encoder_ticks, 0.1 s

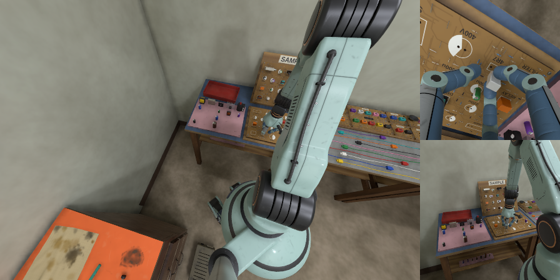R joints 52 33 121 18 21 -111, 230 -328 47, 0 0 -100, 74 68 0, 17, tips 0 -22 147, 12 7 148, -11 7 148. Torso joints 268. Base. Head -32 61. Camera 29 175 728, 41 -26 -87, -53 -85 0
2634,2428,3429,2256,2288,787,17,0,-22,147,12,7,148,-11,7,148,268,0,0,2048,1685,2742

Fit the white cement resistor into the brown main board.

2608,2438,3422,2137,2278,925,1,0,-22,147,3,6,145,-3,6,144,268,0,0,2048,1685,2741
